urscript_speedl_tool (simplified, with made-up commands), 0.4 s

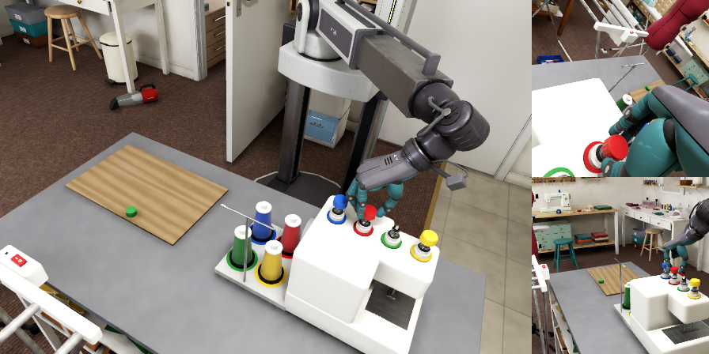R 238 523 519, 1 100 0, -100 1 5, 26, tips 15 23 122, 24 63 123, 6 65 123, -8 29 65, -17 31 56. Base. Camera 798, 4 65 76, 100 -6 0

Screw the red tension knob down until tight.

speedl(in_tool([0.002, -0.003, -0.002, 0.00, -0.01, -1.96]), a=5)
rq_move(151)
set_thumb([0.000, -0.006, 0.000])
set_index([0.000, 0.028, 0.000])
set_middle([0.001, 0.017, 0.000])
set_ring([0.000, -0.004, 0.016])
set_little([-0.001, 0.000, 0.021])
set_base([0.000, 0.000, 0.000])
